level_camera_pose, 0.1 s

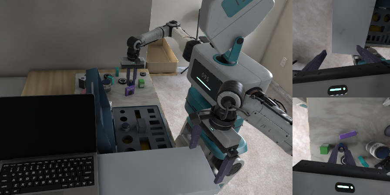R -10 833 1220, 0 100 -1, -98 0 -20, 23. L 245 602 485, 0 100 0, -41 0 91, 128. Base. Camera 1749, 6 61 79, 100 -10 0
R497708555500600499402500480023 L561651371500600500459500591128 B500500500

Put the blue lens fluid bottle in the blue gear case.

R497707555500600499402500480000
